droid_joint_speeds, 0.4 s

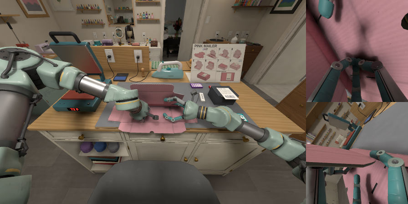R joints 51 55 -60 121 -102 22 -28, 498 -70 940, 43 88 -18, 6 -23 -97, 74, tips 0 -44 146, 42 19 147, -39 23 146. L joints 110 26 -114 127 -139 76 -90, 482 55 888, 48 -16 -86, -88 -7 -48, 0, tips 0 2 144, 5 -5 146, -4 -6 146. Torso joints 265. Base. Head 1 41. Camera 106 0 1309, 75 1 -66, 2 -100 0

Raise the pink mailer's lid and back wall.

[0.01, 0.00, 0.00, 0.01, -0.03, 0.01, 0.04, 0.49, 0.000, 0.000, 0.000, -0.002, 0.004, -0.002, 0.000, 0.000, 0.000, 0.00, 0.00, 0.00, 0.00, 0.00, 0.00, 0.00, 0.67, 0.000, 0.000, 0.000, 0.000, 0.000, 0.000, 0.000, 0.000, 0.000, 0.000, 0.000, 0.000, 0.000, 0.00, 0.00]
